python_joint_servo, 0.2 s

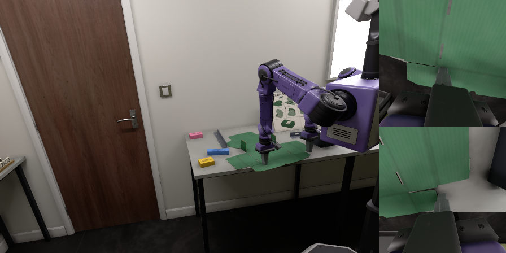R joints 95 37 51 123 -89 -68 120, 344 -126 26, 0 0 -100, -21 -98 0, 0. L joints 120 -1 13 110 -41 -18 45, 421 164 15, 1 0 -100, -21 -98 0, 0. Torso joints 823. Base. Camera -369 1049 695, 83 -44 -35, -50 -86 -10
right.servo_j([1.652, 0.650, 0.887, 2.142, -1.557, -1.189, 2.097])
right.gripper.move(0.000)
left.servo_j([2.098, -0.010, 0.228, 1.913, -0.723, -0.314, 0.777])
left.gripper.move(0.000)
torso.move(0.823)
base.move(0.000, 0.000, 0.000)

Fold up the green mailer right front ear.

right.servo_j([1.624, 0.611, 0.887, 2.105, -1.577, -1.170, 2.105])
left.servo_j([2.080, -0.009, 0.225, 1.903, -0.726, -0.307, 0.774])
